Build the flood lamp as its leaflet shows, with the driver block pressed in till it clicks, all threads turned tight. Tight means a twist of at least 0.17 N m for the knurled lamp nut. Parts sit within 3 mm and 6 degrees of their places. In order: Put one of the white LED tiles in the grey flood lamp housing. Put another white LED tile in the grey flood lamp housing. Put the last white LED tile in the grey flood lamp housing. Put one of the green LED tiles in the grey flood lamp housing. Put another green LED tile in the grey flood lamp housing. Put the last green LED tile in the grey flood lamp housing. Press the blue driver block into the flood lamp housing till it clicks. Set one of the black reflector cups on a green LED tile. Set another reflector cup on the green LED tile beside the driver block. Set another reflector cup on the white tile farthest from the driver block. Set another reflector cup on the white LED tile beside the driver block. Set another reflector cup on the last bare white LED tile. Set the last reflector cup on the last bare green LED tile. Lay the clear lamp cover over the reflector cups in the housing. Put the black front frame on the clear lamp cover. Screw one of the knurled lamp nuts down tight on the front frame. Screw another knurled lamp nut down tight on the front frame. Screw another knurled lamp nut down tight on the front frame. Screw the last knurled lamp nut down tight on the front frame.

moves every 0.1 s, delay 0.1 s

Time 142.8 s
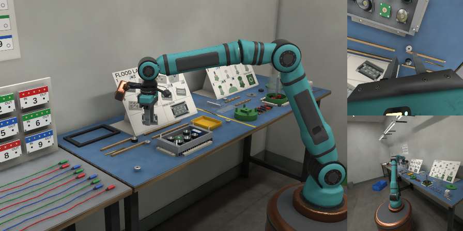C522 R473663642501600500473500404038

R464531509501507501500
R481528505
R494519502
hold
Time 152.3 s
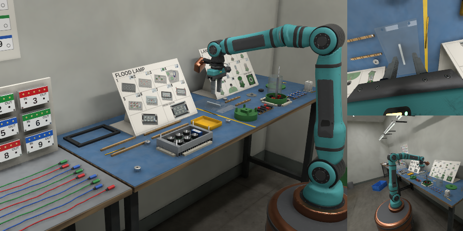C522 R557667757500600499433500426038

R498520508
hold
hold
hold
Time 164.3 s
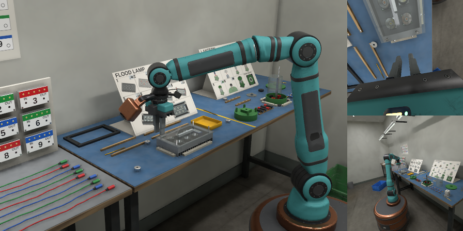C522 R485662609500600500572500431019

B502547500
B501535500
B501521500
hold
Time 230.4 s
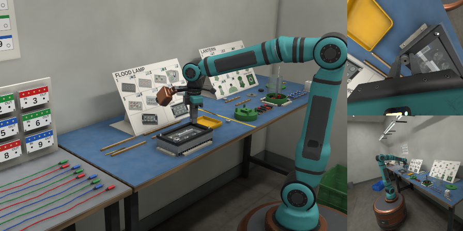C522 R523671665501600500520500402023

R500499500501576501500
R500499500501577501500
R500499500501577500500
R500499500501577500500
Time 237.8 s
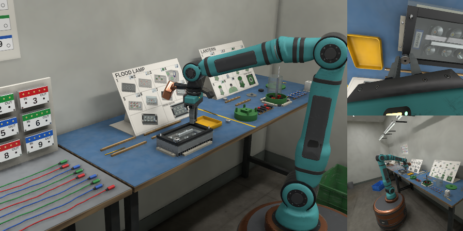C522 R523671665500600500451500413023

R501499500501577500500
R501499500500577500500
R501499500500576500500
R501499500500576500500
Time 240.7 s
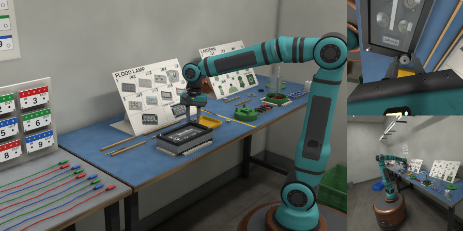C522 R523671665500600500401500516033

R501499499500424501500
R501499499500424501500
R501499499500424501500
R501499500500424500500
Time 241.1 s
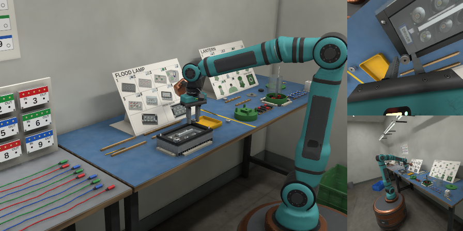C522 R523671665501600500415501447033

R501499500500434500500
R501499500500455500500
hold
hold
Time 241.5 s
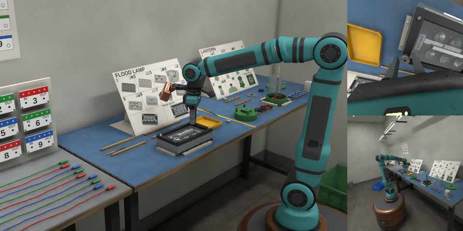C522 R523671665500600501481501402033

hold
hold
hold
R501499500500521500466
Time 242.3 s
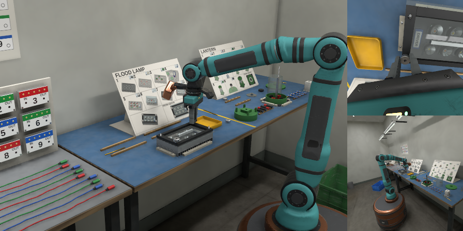C522 R523671665500600500458500409023

R501499500500571500500
R501499500500571500500
R501499500500571500500
R501499500500572500500
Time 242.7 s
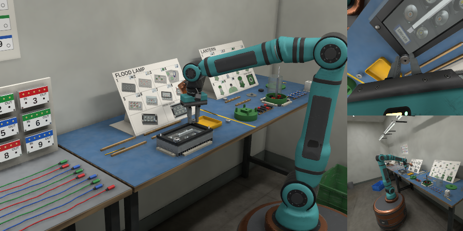C522 R523671665500600500404500472023

R501499499500568500500
R501499499500551500500
hold
hold
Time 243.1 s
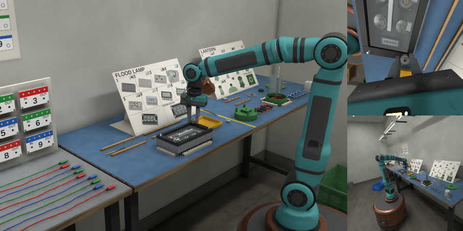C522 R523671665499600500407499537023

hold
hold
hold
R501499500500518500500
R501499500500535500500
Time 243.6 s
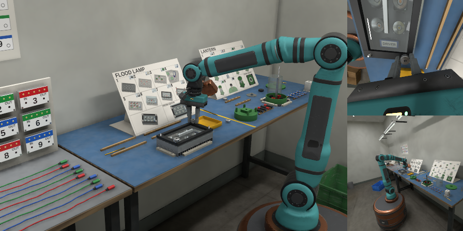C522 R523671665500600500410500543023

R501499500500550500500
R501499500500553500500
R501499500500541500500
hold
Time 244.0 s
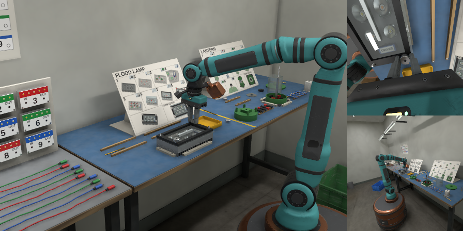C522 R523671665500600501434499575024

hold
hold
hold
hold
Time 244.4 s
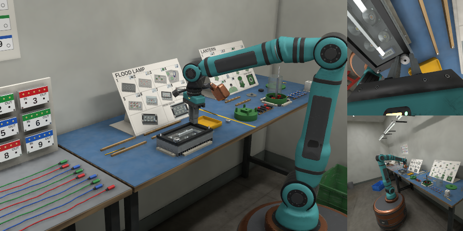C522 R523671665500600501451500587023

R500498500500500500511
hold
hold
R501499499
hold
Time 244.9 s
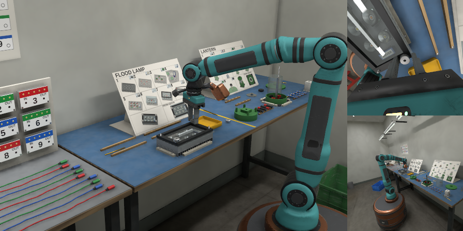C522 R523671665500600500451500587034

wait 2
R501491500
R502482501500499500500
R508472505500492500500
R516467511500483500500
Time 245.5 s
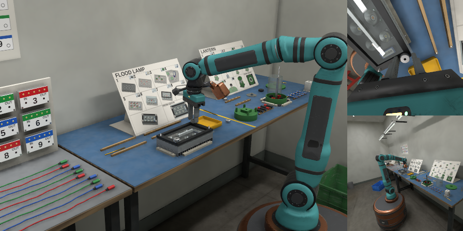C522 R523669665500600501450500587034

R528471521500468500500
R538479530500456500500
R545489536500447500500
R549496538500443500500
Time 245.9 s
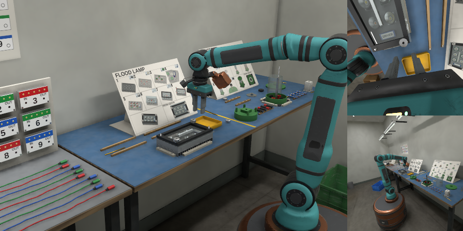C522 R531660671500600500425500566034

R550500538500442500500
R550503539501441500500
R550504539501441500500
R551507539501441500500
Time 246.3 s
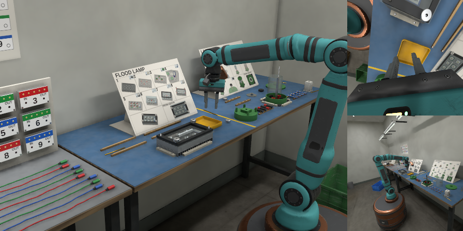C522 R546660683500600499401500510034

R550511539501442500500
R549515538501444500500
R543523533501451500500
R535529526501461500500
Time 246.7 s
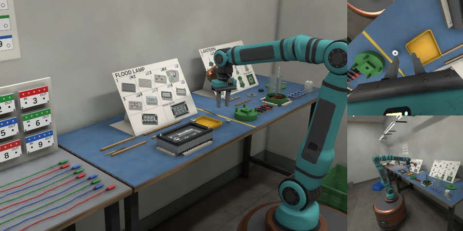C522 R561664695499600499413499451034

R522530516501474500500
R512527508
R505518503
hold
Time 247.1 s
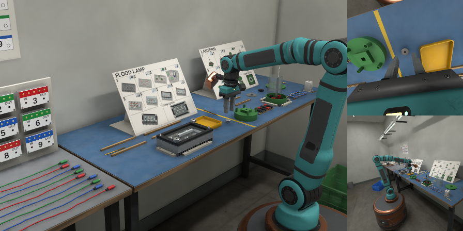C522 R567673701499600500430499429034

hold
hold
hold
R500501499500495500503
R500504499500489500500
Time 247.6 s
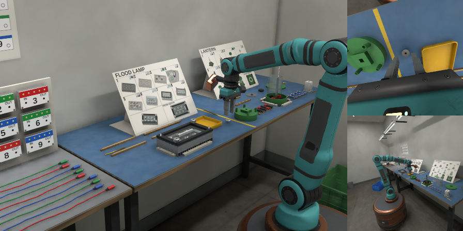C522 R568674701500600500430500428034

R499506499500483500500
R499508500500480500500
R499510500500479500500
R499512500500479500500
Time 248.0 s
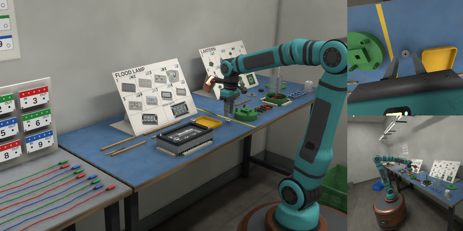C522 R567676701500600500441500419037

R500516499500481500500
R500519499500485500500
R500519499
R500517499500495500500
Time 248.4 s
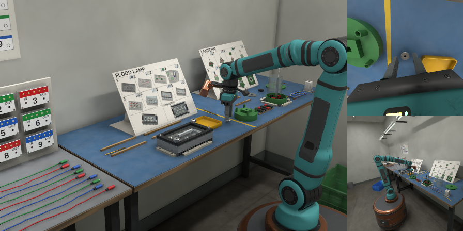C522 R567681701500600500459500409037

R501511499
R501506499
hold
hold
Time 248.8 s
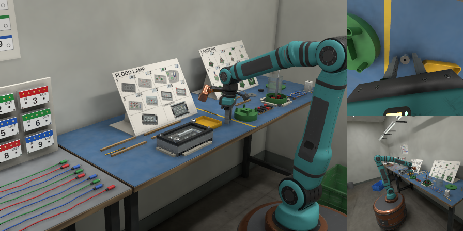C522 R567685701500600500463500407037

hold
R500499499500500500462
hold
hold
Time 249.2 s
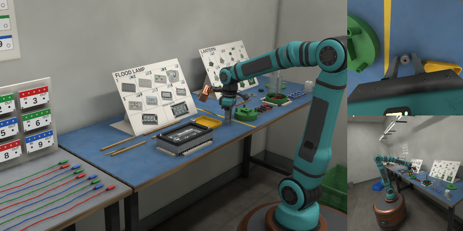C522 R567686701500600500463500407025

hold
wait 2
R501489500
R501478499
R499460497500496500500
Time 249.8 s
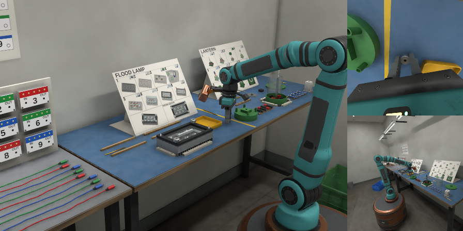C522 R567685701500600500463500407023

R497447493500490500500
R491443483500474500500
R486448473500458500500
R482460465500445500500
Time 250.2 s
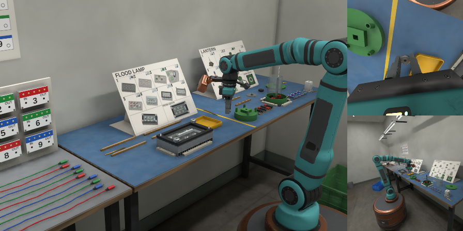C522 R566670698500600500477500403023

R479470461500438500500
R479480459499436500500
R478486458499435500500
R478490458499435500500
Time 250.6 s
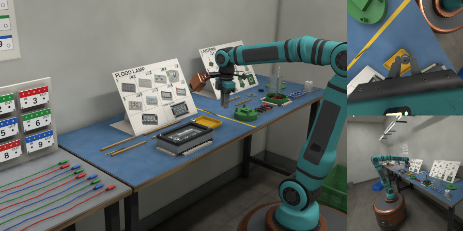C522 R559661687501600501540501408023

R478492458499435500500
R478493458499435500500
R479494458499434500500
R479495458499434500500
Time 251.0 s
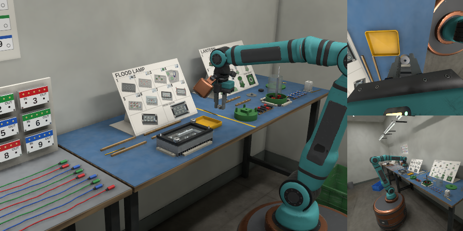C522 R552658674500600501589500455023

R479495458499434500500
R478496459499435500500
R478497459499435500500
R479500460499437500500
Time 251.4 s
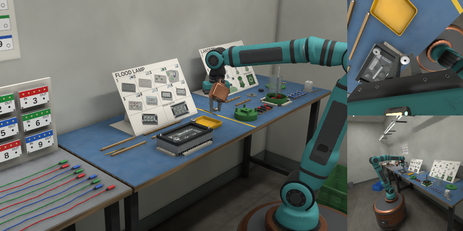C522 R546657662500600501597500523023

R480502463499441500500
R485507471499454500500
R490510480500469500500
R495509489500484500500
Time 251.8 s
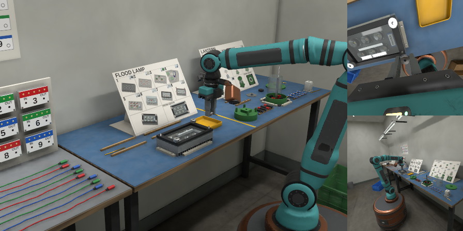C522 R540658651500600500568500574023

R498506494500493500500
hold
hold
hold
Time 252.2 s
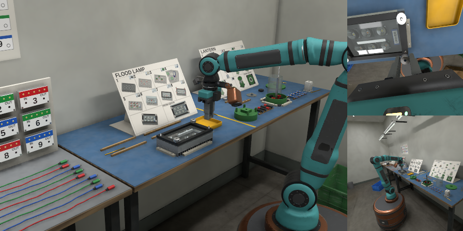C522 R539660649500600500560500580023

hold
R502506500500497500500
R502514500500495500500
R502521500500494500500
R502523499500495500500
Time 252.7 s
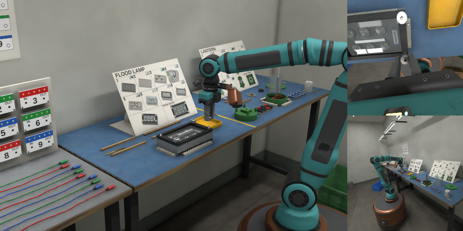C522 R539663649500600500558500582023

R502520499
R502516499
R501511500
R501508500
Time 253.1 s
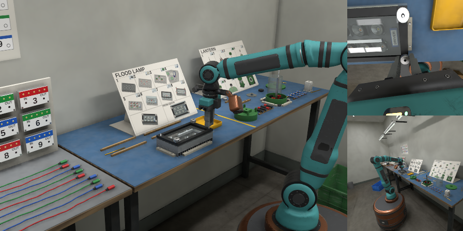C522 R539669649500600500555500583023

R500505500
hold
hold
R500500499500523500500
R500500500500545500500
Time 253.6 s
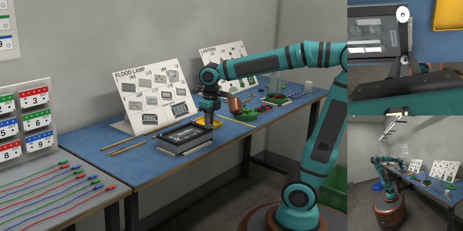C522 R539670649500600500555500584023

R500500500500566500500
R500500500500573500500
R500500500500576500500
R500500500501577500500
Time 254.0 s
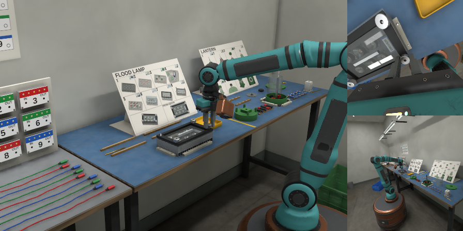C522 R539670649501600500590500543023

R500500500501577501500
R501500500501578501500
R501500500501577501500
R501500500501577501500
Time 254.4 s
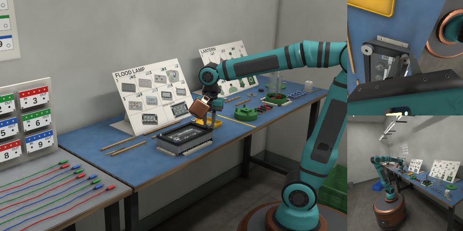C522 R539671649501600500597499474023

R501500500501577500500
R501500500501578500500
R501500500501578500500
R501500500501577500500
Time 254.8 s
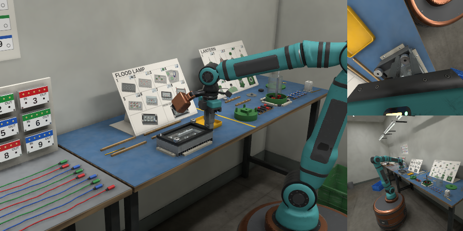C522 R539671649500600500538499407023

R501500500501577500500
R501500500501577500500
R501500500501577500500
R501500500501577500500
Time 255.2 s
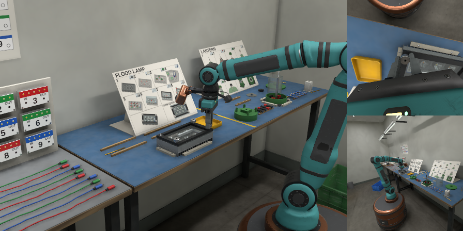C522 R539671649500600499458499409023

R501500500501577499500
R502500500501577499500
R501500500500577499500
R501500499500577499500
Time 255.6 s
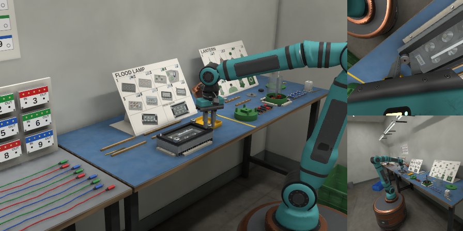C522 R539671649500600500405500469023

R501500499500577499500
R501500499500577499500
R501500499500577499500
R501500499500577499500
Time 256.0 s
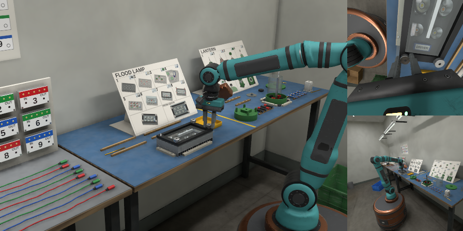C522 R539671649499600500412499548023

R501500499500576499500
R501500499500576500500
R501500499500566500500
R501500499499545500500
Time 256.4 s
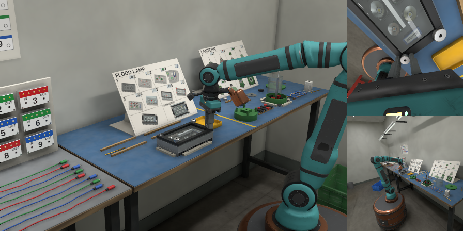C522 R539671649500600501475499597023

hold
R501500499500509500500
hold
hold
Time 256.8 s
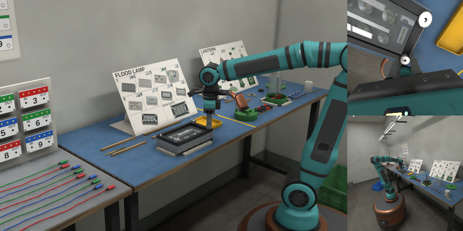C522 R539671649500600500514500599023

hold
hold
R501499500500477500510
R501499500500454500500
R500499500500434500500
